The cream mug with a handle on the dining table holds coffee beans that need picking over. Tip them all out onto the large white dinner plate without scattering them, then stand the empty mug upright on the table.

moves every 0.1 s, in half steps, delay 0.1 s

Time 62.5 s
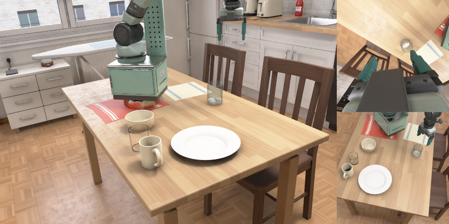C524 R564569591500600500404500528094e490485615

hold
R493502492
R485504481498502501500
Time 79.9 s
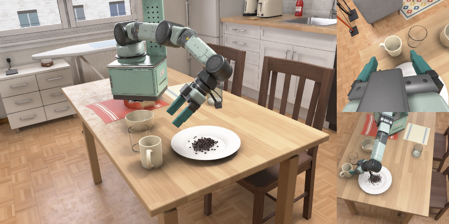C524 R494614487428568486481500598094e497554565

hold
hold
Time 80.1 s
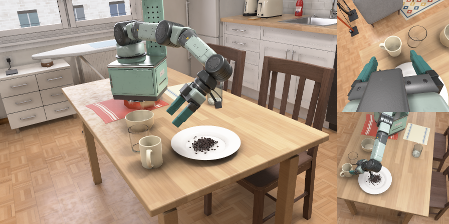C524 R494613487428568486481500598094e497554565

hold
hold
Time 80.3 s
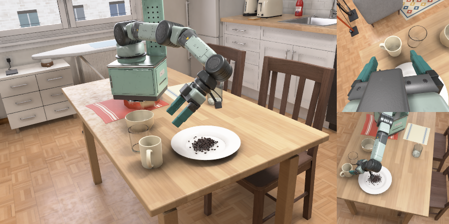C524 R494613487428568486481500598094e497554565

hold
hold
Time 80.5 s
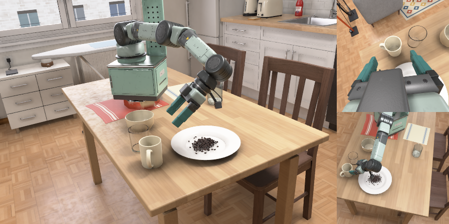C524 R494614487428568486481500598094e497554565

hold
hold
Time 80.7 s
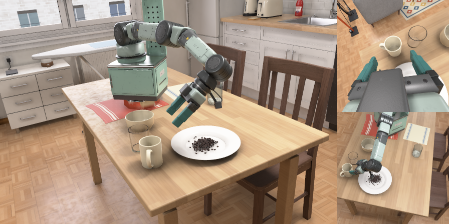C524 R494614487428568486481500598094e497554565

done
